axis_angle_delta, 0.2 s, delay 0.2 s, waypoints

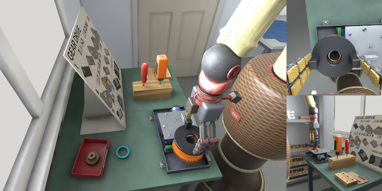R 451 104 131, 0 0 -100, -3 -100 0, 111. Base. Camera 685 394 617, -15 -71 -69, -98 19 2

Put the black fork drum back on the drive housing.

position: -0.2 -0.2 -0.4; rotation: 0.12 0.09 -0.99 0.9; gripper: 10.2
base: 0.1 0.0 0.0
